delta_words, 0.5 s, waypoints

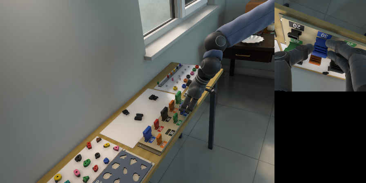R 145 627 820, -36 89 27, -37 12 -92, 29, tips 0 -27 176, 15 22 177, -15 27 178. Base. Camera 691, -8 53 85, 99 16 0

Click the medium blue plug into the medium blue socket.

R down 3 tipleft 1 close 16t500507498i500499500m500491498 B500500500
